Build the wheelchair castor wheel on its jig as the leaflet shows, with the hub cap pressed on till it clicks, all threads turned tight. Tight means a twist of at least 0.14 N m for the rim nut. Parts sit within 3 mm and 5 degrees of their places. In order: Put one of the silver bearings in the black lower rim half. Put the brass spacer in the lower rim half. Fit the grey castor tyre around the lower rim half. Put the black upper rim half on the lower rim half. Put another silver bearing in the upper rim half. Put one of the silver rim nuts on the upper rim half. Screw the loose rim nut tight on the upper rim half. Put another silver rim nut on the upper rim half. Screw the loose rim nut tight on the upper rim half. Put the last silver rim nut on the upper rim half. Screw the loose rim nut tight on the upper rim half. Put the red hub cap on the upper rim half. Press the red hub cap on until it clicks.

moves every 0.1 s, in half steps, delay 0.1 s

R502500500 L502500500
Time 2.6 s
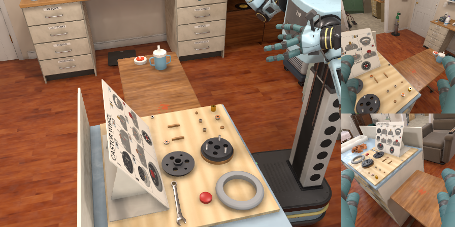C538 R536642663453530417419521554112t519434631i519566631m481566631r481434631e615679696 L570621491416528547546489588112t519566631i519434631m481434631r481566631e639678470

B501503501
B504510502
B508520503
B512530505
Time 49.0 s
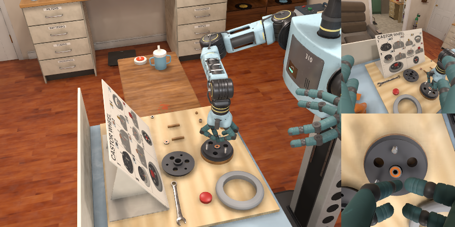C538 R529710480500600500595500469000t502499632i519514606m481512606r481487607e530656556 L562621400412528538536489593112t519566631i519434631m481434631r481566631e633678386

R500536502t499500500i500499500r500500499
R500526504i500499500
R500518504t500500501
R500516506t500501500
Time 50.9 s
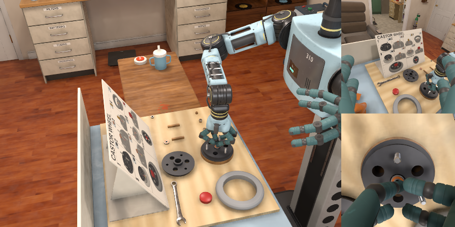C538 R528716481499600499595500469000t501502631i519513606m481512606r481487605e531659558 L562621400412527538536489593112t519566631i519434631m481434631r481566631e633678386

R502490496t500489504
R505492492
R507498490
R506504494t500501500
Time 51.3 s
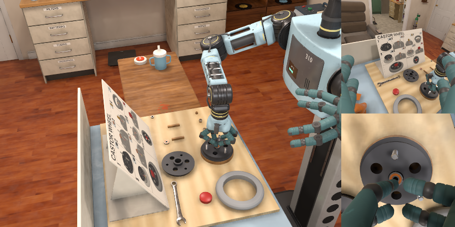C538 R529715480500600500595500469005t501492636i519513606m481512606r481487605e531659556 L562621400412528538536489593112t519566631i519434631m481434631r481566631e633678386

R504510498t500503499
R502514500t499505498
R502518500t499506498
R502522500t500506498
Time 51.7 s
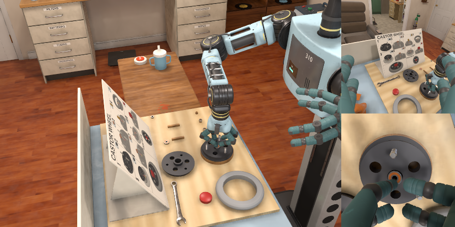C538 R529715480499600500595501469005t501492635i519513606m481512606r481487605e531659556 L562620400412528538536489593112t519566631i519434631m481434631r481566631e633678386

R502526498t500507497
Rt500508497
Rt500509497
Rt500508497
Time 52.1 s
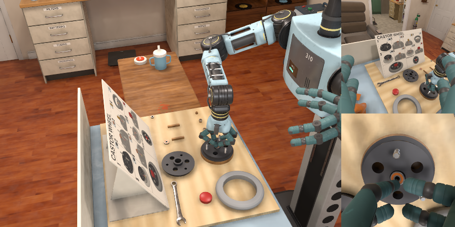C538 R528716480498600500595502469002t501495634i519513606m481512606r481487605e531659556 L562620400412528538536489593112t519566631i519434631m481434631r481566631e633678386

R508524497t500509496
Rt500510496
hold
hold
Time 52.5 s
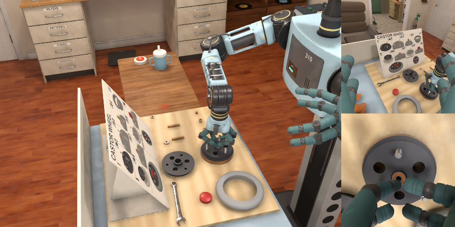C538 R527716480498600501595502469000t501497633i519513606m481512606r481487605e531659556 L562620400412528538536489593112t519566631i519434631m481434631r481566631e633678386

R508500499e498494502
R506480500t500510496
R502462502t500511496
R498450506t500502500
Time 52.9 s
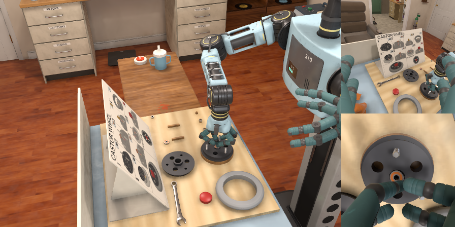C538 R528714479499600500595501469000t501505630i519513606m481512606r481487605e530658556 L562621400412528538536489593112t519566631i519434631m481434631r481566631e633678386

R499464508t500495502
R499480508
R500494504t500496502
Rt500498501
